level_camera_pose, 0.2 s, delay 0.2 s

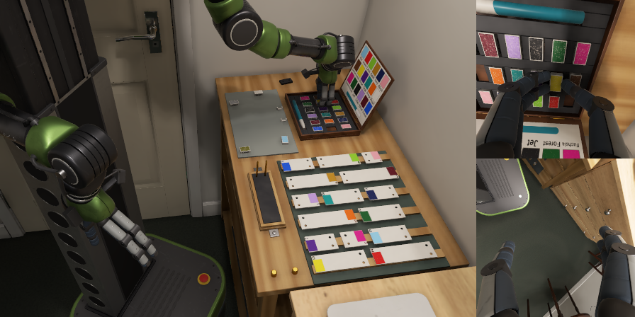R -207 684 434, 32 93 -17, 82 -36 -44, 126, tips 0 -75 146, 12 74 147, -12 74 147. L 296 856 1118, 0 100 0, -15 0 99, 15, tips 0 17 145, 12 -16 146, -12 -15 147. Base. Camera 1708, 2 71 70, 100 -2 0
R448671359532593483582464456126t500500500i500500500m500500500 L574714530500600500485500599015t500500500i500500500m500500500 B500500500

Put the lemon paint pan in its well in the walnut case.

Li500499500m500499500
